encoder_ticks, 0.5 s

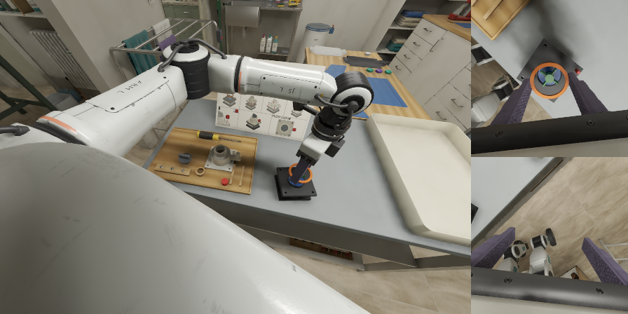R joints 136 75 -112 126 -67 102 -99, 320 -320 266, 0 0 -100, -50 -86 -1, 128. L joints 89 12 -92 85 -90 87 -29, 466 5 113, 0 0 -100, 98 -20 0, 70. Torso joints 376. Base. Head 32 52. Camera 133 40 527, 52 32 -79, 53 -85 0
3598,2906,776,3483,1284,3206,925,128,3064,2183,997,3010,1020,3040,1717,70,376,0,0,2048,2412,2644

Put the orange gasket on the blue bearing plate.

3598,2906,776,3483,1284,3206,925,128,3031,2180,974,3001,991,3009,1715,60,376,0,0,2048,2411,2644
